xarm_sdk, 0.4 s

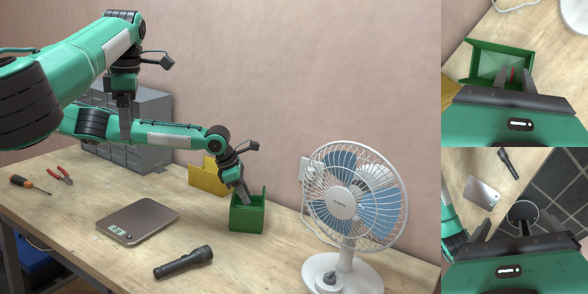R 564 49 409, 0 0 -100, 0 -100 0, 110. L 893 241 105, 46 -7 -88, -23 -97 -4, 33. Camera 644 -815 713, 14 91 -38, 99 -13 4
right.set_servo_cartesian([564.3, 49.1, 409.3, 179.9, 0.1, 0.0])
right.set_gripper_position(850)
left.set_servo_cartesian([893.4, 240.9, 105.3, -177.1, -27.6, -14.7])
left.set_gripper_position(255)

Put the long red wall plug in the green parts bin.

right.set_servo_cartesian([564.3, 48.9, 409.4, 179.9, 0.1, 0.0])
left.set_servo_cartesian([857.8, 241.9, 182.8, -177.3, -27.5, -14.5])
left.set_gripper_position(460)
